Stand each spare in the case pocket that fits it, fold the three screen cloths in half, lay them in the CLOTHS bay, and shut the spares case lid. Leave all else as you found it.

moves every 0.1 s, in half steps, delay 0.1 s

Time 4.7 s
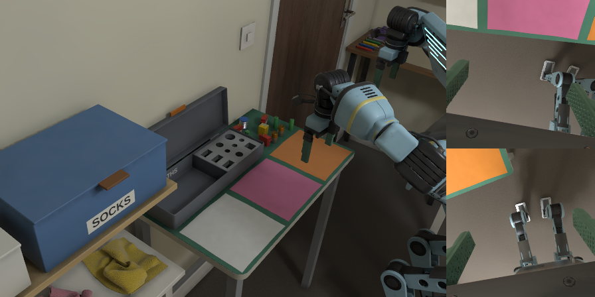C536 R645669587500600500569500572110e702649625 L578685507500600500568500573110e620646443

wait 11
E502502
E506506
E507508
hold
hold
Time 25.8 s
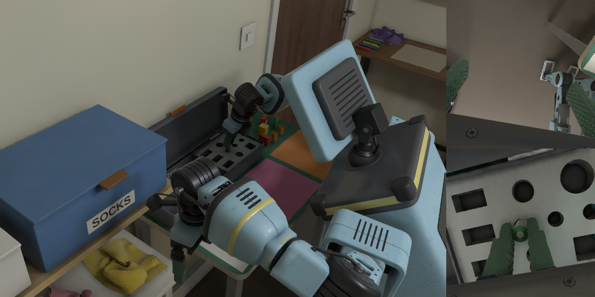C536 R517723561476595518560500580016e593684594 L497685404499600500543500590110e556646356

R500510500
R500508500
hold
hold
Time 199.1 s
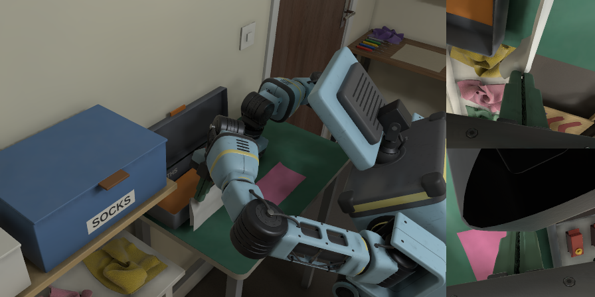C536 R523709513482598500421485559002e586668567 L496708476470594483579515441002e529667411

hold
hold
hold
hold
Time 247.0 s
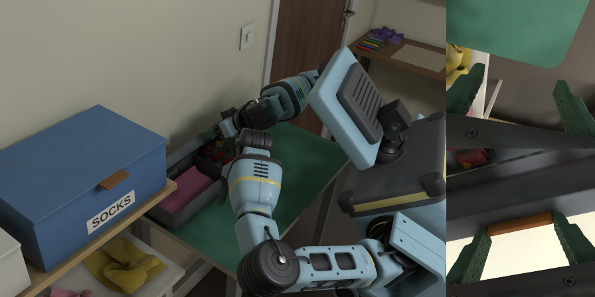C536 R501691534434558548441499420070e590658565 L520704460485599496580510441078e533672389

R520516487505500507500
R522518486505502507500
R522520486505502507500
R520520487505500507500
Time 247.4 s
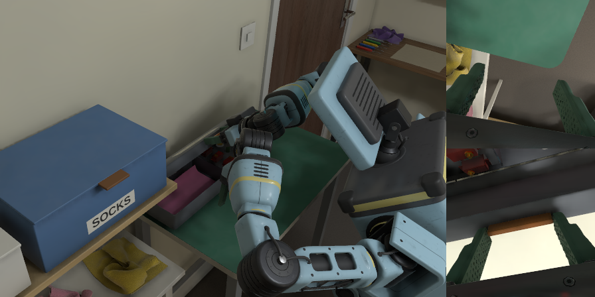C536 R505694532431553550440499420070e590659565 L520704460485599496580510441078e533672389

R519520487507500506500
R519522487507500506500
R519524487505502507500
R517524488505502507500
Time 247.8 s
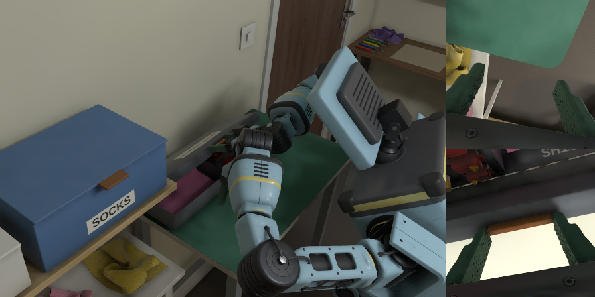C536 R509700529428546553441499420070e589660564 L520704460485599496580510441078e533672389

R515526489504502505500
R514526492507502506500e493506488
R514528492507500506500e492506486
R512528493505500507500e492506486
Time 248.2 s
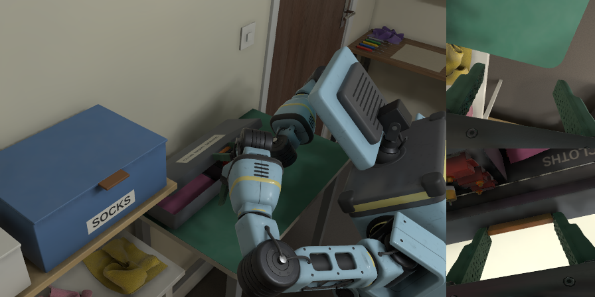C536 R512705527427541554440500420070e587662562 L520704460485599496580510441078e533672389

R510528493505500507500e490510487
R510528493505502507500
R508528494505502507500
R507524495504500505500
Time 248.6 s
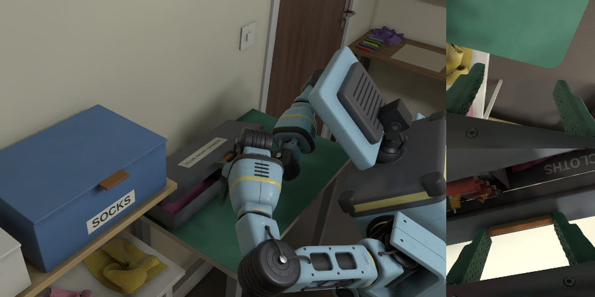C536 R514711525425535556440500420070e585664559 L520704460485599496580510441078e533672389

R505520496504500505500
R504518498504500505500
R504516498
R504514498502500504500
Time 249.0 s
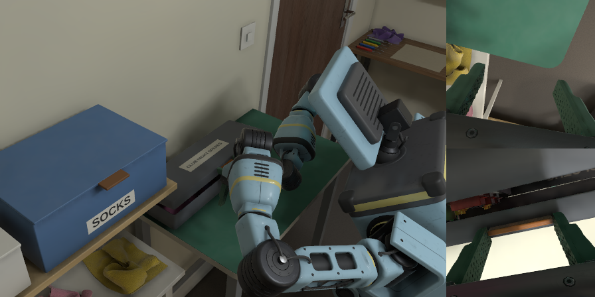C536 R515715524423530557441500420070e584667558 L520704460485599496580510441078e533672389

R502512499
R502510499503502501500
R500508500503502501500
R500508500
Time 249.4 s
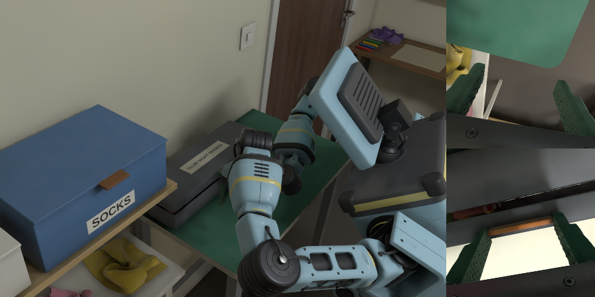C536 R515718524423528557440500420070e583668557 L520704460485599496580510441078e533672389

R500508500501500502500
R500508500501500502500
R500506500
hold
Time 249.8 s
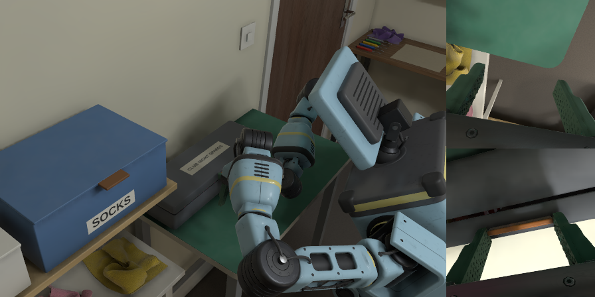C536 R515720524422527557441500420070e582669556 L520704460485599496580510441078e533672389

hold
hold
R500502500
hold
R500504500
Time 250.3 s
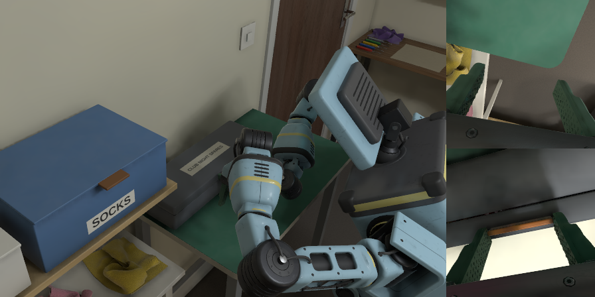C536 R515720524422527557441500420070e582669556 L520704460485599496580510441078e533672389

R500504500
hold
hold
R500502500500502500493
hold
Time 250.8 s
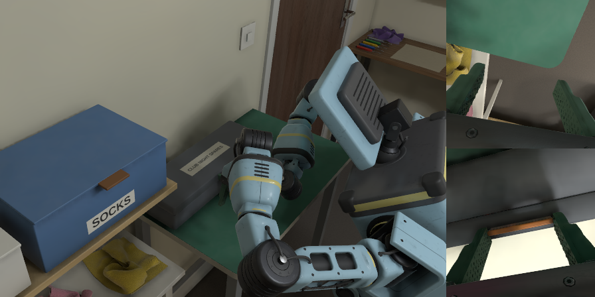C536 R515720524423526558440500420070e582670556 L520704460485599496580510441078e533672389

R500502500500500500500
R500502500500500500504
R500502500500500500511
hold
hold
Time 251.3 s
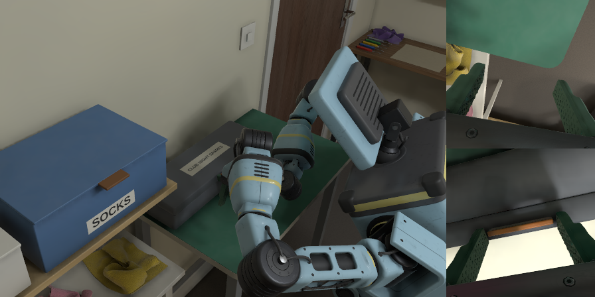C536 R515720524423526558440500420081e582670556 L520704460485599496580510441078e533672389

hold
R504498498500500500512
R508494494499500498500
R517490488496500495506
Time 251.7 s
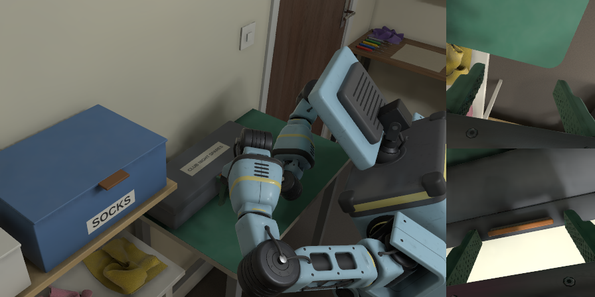C536 R517720523423527557440500420099e582669556 L520704460485599496580510441078e533672389

R528486483495500493500
R534484483494500492506
R536484487493500490500
R543482503491502489500
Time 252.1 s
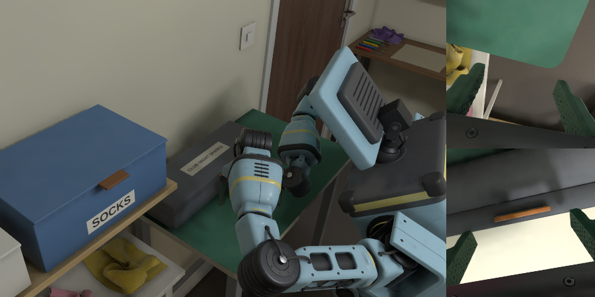C536 R523717520424534556440500420105e583667557 L520704460485599496580510441078e533672389

R555478526485504487500e527476547
R564476542482504484500e538476566
R567474547482504484500e544480575
R567474547482504484500e548484575
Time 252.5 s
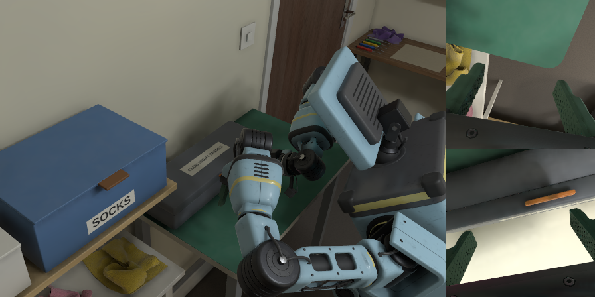C536 R536711527430548553438497421105e591662570 L520704460485599496580510441078e533672389

R567474547481504482500e554486572
R565474548481504482503e557490571
R565474548481504482500e563492568
R567476547481504482500
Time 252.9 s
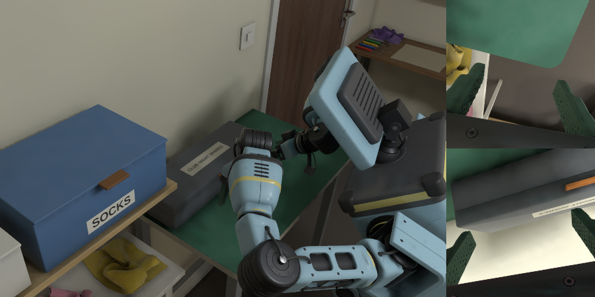C536 R552705538440566545436494424108e603660586 L520704460485599496580510441078e533672389

R568474546481504482500
R567472547482506484500
R567474547483506481500
R561476543484504483500
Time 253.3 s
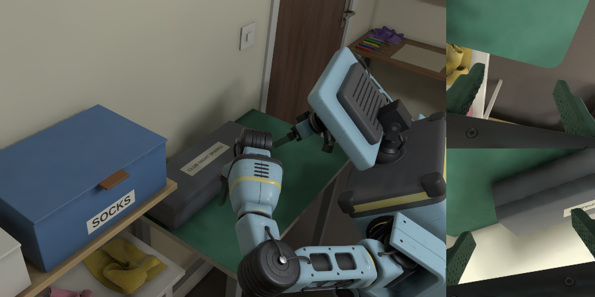C536 R566699548450578538432492427108e618661599 L520704460485599497580510441078e533672389

R550480535485502487500
R534486522492502491500
R515494509
hold
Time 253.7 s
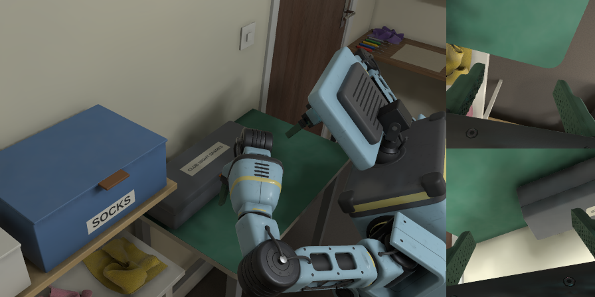C536 R573697552454582534431491428108e627662604 L520704460485599496580510441078e533672389

hold
hold
hold
hold
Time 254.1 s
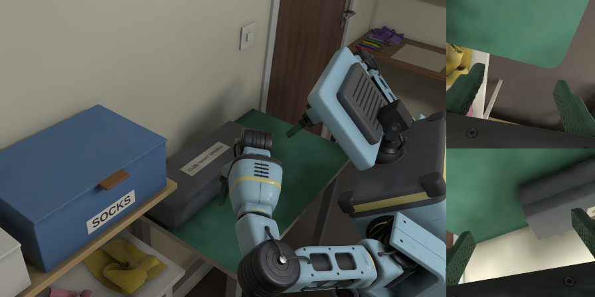C536 R572697552454582534431492428108e627662604 L520704460485599496580510441078e533672389

hold
hold
hold
hold
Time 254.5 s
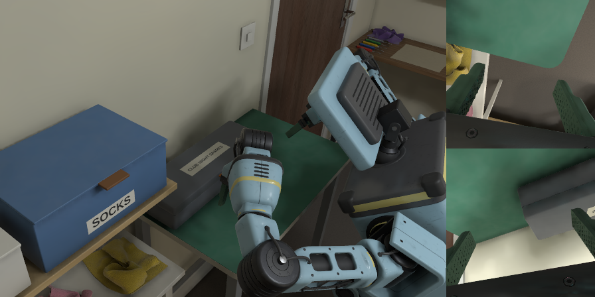C536 R572697552454582534431492428108e627662604 L520704460485599496580510441078e533672389

done
